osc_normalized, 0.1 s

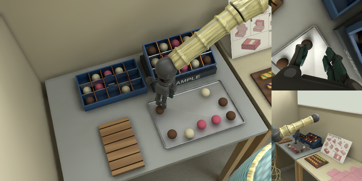R 625 -163 927, 0 0 -100, 20 -98 0, 52. Base. Camera 180 387 2100, 41 -35 -84, -72 -69 -6

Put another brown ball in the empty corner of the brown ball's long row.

[0.020, 0.079, -0.002, 0.010, -0.004, 0.092, 0.07, 0.000, 0.000, 0.000]
